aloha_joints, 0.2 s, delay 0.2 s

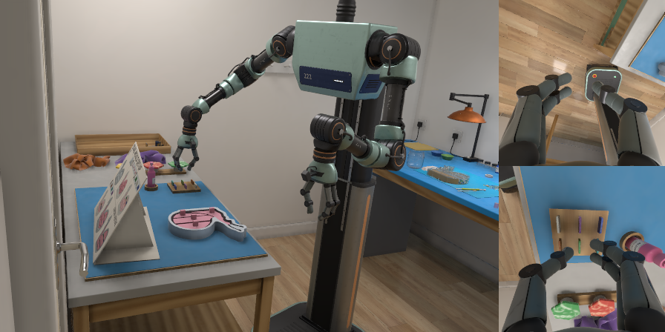R joints -29 60 85 63 -53 9, 305 -564 110, 10 0 -100, 96 -24 10, 24, tips 0 -21 145, 12 20 147, -12 20 147. L joints 8 10 107 11 -115 93, 444 280 236, 0 0 -100, 0 -100 0, 30, tips 0 24 146, 12 -23 147, -12 -23 147. Torso joints 923. Base. Camera 1369 973 691, -66 -70 -29, -74 67 8
[0.140, 0.171, 1.870, 0.188, -2.007, 1.627, 0.24, 0.000, 0.024, 0.146, 0.012, -0.023, 0.147, -0.012, -0.023, 0.147, -0.504, 1.051, 1.492, 1.103, -0.928, 0.160, 0.19, 0.000, -0.021, 0.145, 0.012, 0.020, 0.147, -0.012, 0.020, 0.147, 0.923, 0.000, 0.000, 0.000]

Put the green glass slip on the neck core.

[0.141, 0.171, 1.870, 0.188, -2.006, 1.626, 0.23, 0.000, 0.025, 0.146, 0.012, -0.023, 0.147, -0.012, -0.023, 0.147, -0.435, 0.946, 1.345, 1.027, -0.906, 0.142, 0.19, 0.000, -0.021, 0.145, 0.012, 0.020, 0.147, -0.012, 0.020, 0.147, 0.923, 0.000, 0.000, 0.000]
